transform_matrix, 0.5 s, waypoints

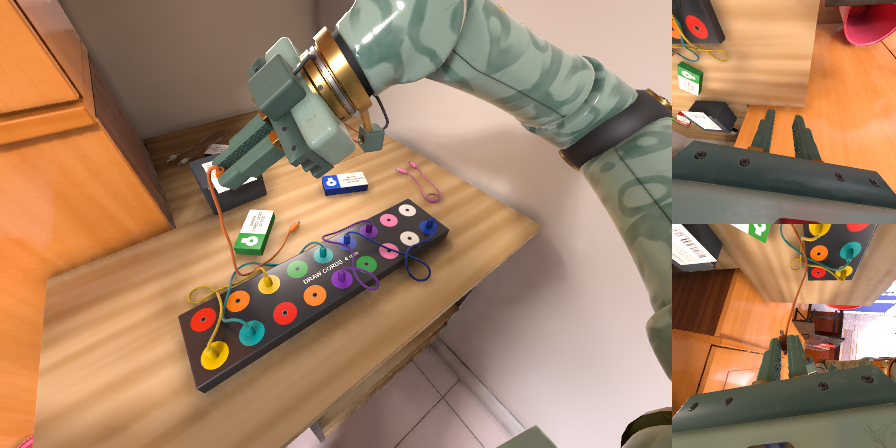R 478 -1 227, 14 80 -58, -92 -11 -37, 11. L 452 273 168, 49 -1 -87, 0 100 0, 26. Base. Head -20 47. Camera 233 -27 381, 64 -24 -73, -34 -94 0
right matrix: 0.359 -0.923 0.140 0.478 -0.585 -0.106 0.804 -0.001 -0.727 -0.371 -0.578 0.227; gripper: 0.011
left matrix: -0.869 0.003 0.495 0.452 0.001 1.000 -0.006 0.273 -0.495 -0.005 -0.869 0.168; gripper: 0.026
base: 0.000 0.000 0.000
head: -0.351 0.816

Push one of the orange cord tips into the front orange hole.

right matrix: 0.204 -0.979 0.017 0.426 -0.599 -0.111 0.793 -0.057 -0.774 -0.172 -0.609 0.120; gripper: 0.000
left matrix: -0.869 0.003 0.495 0.452 0.001 1.000 -0.005 0.273 -0.495 -0.004 -0.869 0.169
